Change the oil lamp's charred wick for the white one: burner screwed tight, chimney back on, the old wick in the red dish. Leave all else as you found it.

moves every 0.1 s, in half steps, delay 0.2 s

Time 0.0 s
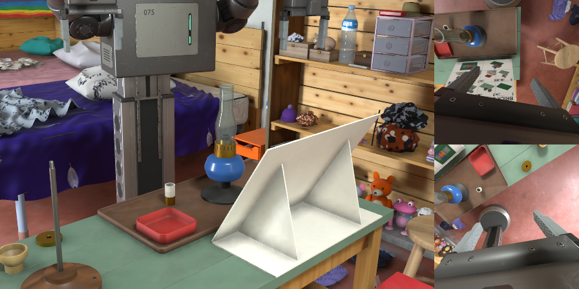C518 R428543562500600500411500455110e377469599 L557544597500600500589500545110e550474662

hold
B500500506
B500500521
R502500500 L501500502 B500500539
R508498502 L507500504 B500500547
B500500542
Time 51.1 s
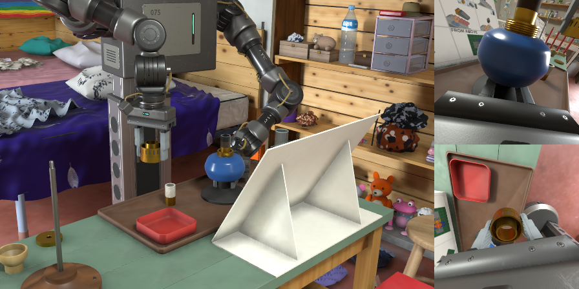C518 R459612557500600500409500542057e406513567 L507634579482514403402500518036e561599687

R468594483
R480590490
R491576495
R498556499
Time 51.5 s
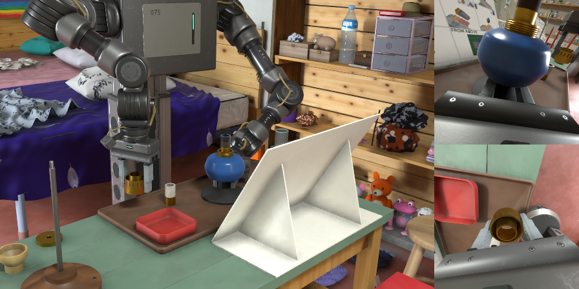C518 R451632553500600500410500543057e403526565 L507634579482514403402500518036e561599687

R500536500
R500526500
R500514500
R502504501
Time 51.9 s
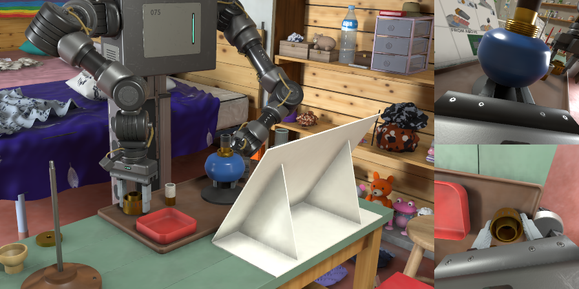C518 R451642553500600500410500543057e405532564 L507634579482514403402500518036e561599687

hold
hold
hold
hold
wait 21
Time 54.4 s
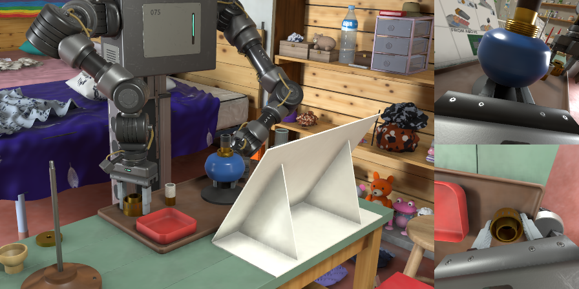C518 R451642553500600500410500543057e405533564 L507634579482514403402500518036e561599687

hold
hold
R500502500500500500519
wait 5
R502490501
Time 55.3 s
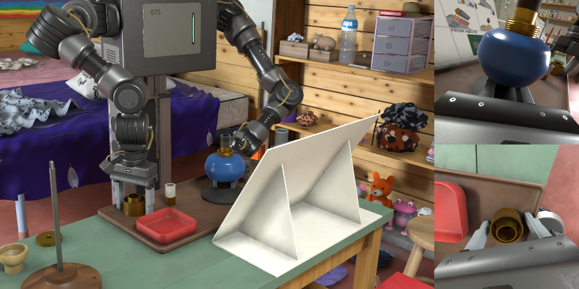C518 R451642553500600500410500543076e405533564 L507634579482514403402500518036e561599687

R502468501
R503440499
R504418501
R514406508500500500470
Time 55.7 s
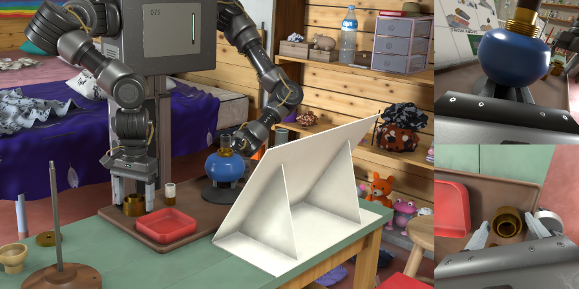C518 R451636553500600500410500543076e404528564 L507634579482514403402500518036e561599687

R536412518e516440508
R556424528e541448509
R573434534e556456511
R580438537
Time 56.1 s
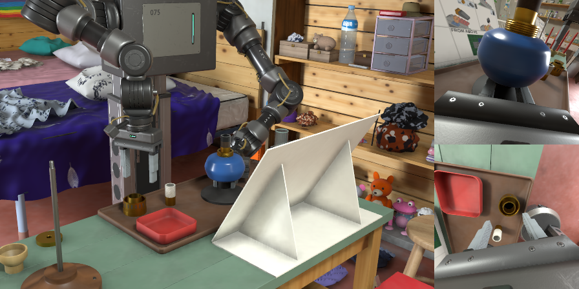C518 R458617557500600500410500543052e406516566 L507634579482514403402500518036e561599687

R582440538
R583442540
R585446541502496501500
R591452543500490500500
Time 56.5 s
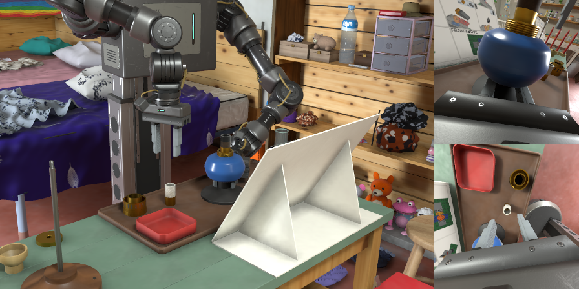C518 R475604565500600500410500543046e419508569 L507634579482514403402500518036e560599687

R594464544500484500500
R594478544500476500500
R589494542500470500500
R578502536500472500500
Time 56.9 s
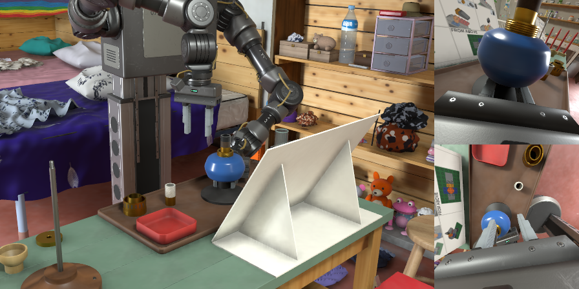C518 R497595576500600500404500529046e437504576 L507634579482514403402500518036e560599687

R558504526501478498500
R537504516501484498500
R517504506
hold
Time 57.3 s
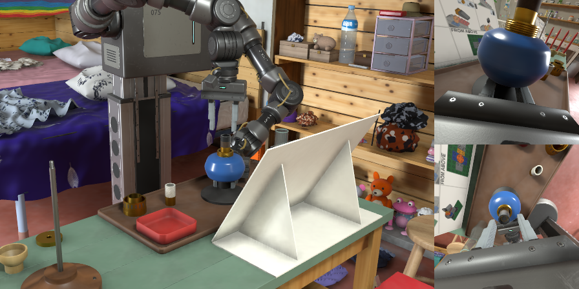C518 R507596581500600500401500515046e449504582 L507634579482514403402500518036e560599687

hold
hold
hold
hold
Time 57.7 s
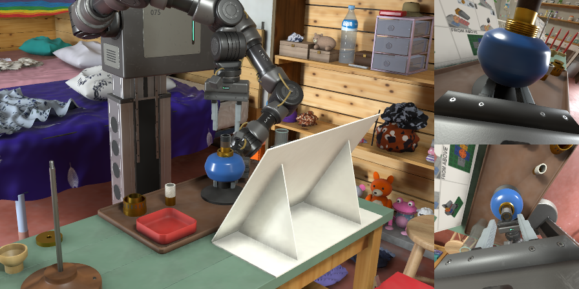C518 R508596581500600500401500514046e450504582 L507634579482514403402500518036e561599687

hold
hold
hold
R501500498
R501502496
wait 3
R500500500
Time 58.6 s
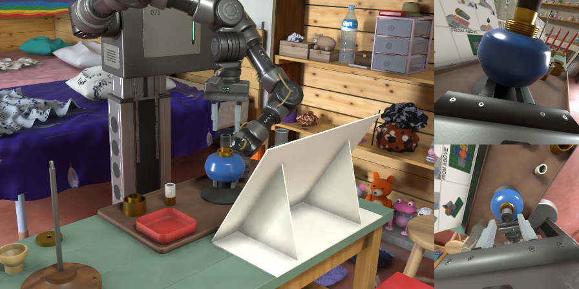C518 R508596581500600500401500514046e450505582 L507634579482514403402500518036e561599687

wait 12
R501524498
R501546498
R501554498
R501544498
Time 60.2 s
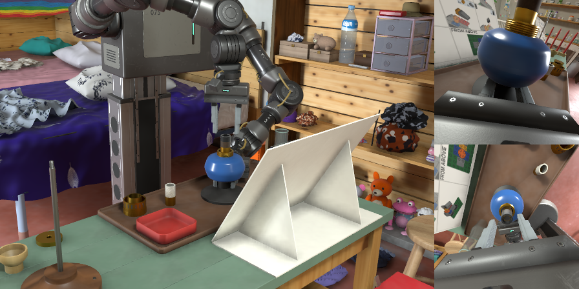C518 R508601581500600500401500514046e450508581 L507634579482514403402500518036e561599687

R500524500
R500508500
hold
R500500500500500500476
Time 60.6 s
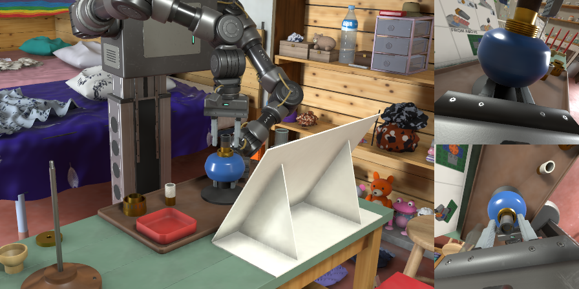C518 R508607581500600500401500514046e451511581 L507634579482514403402500518036e561599687

hold
hold
hold
hold
hold
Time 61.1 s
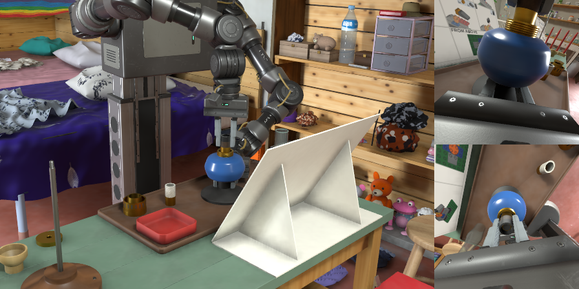C518 R508607581500600500401500515026e451511581 L507634579482514403402500518036e561599687

R501502498500500500495
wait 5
R500498500
R500486500
R501468498
R501450498
R503440499
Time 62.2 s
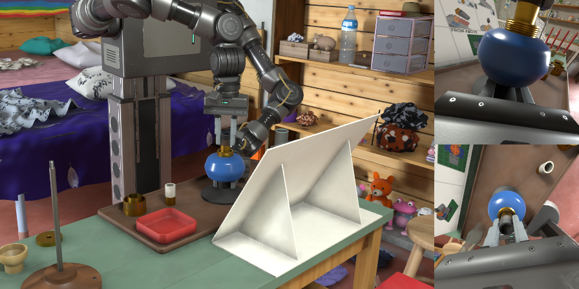C518 R508602581500600500401500514026e451509581 L507634579482514403402500518036e561599687

R502446501e497458514
R500462500
R501480498
hold
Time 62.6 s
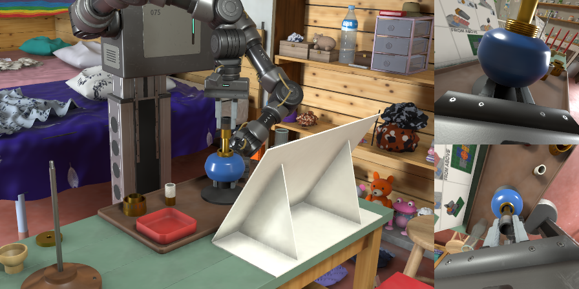C518 R508593581500600500401501514026e449501583 L507634579482514403402500518036e560599687

R501500498
hold
hold
hold
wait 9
